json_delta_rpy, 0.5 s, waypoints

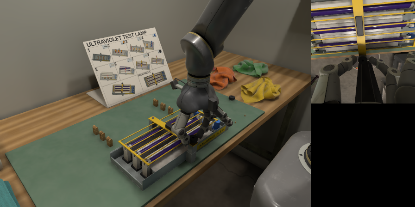R 403 -13 113, 0 -3 -100, -18 -98 3, 34, tips 0 -30 175, 30 123 159, 0 27 178, -30 124 158. Base. Camera 82 494 565, 60 -63 -50, -72 -69 1

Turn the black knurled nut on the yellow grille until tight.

{"arm": {"position": {"x": 0.2, "y": 0.6, "z": -0.4}, "rotation": {"roll": 0.4, "pitch": 0.2, "yaw": 52.7}, "grip": 0.17, "thumb": {"thumb_x": 0.0, "thumb_y": 4.0, "thumb_z": 0.0}, "index": {"index_x": 0.0, "index_y": 2.8, "index_z": -2.9}, "middle": {"middle_x": 0.0, "middle_y": -5.0, "middle_z": 0.0}, "ring": {"ring_x": 0.0, "ring_y": 0.7, "ring_z": -0.9}}}
